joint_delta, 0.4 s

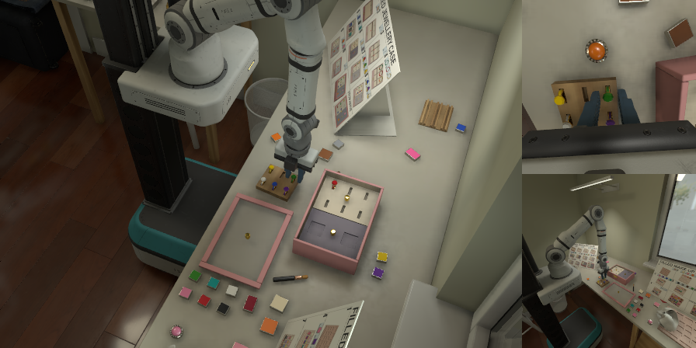R joints 18 48 132 -1 0 -101, 399 -107 36, -1 0 -100, 100 -8 -1, 26. Torso joints 581. Base. Camera 677 -993 1279, -24 55 -80, 92 39 0

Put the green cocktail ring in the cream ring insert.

R500509497502494498480 B500500500
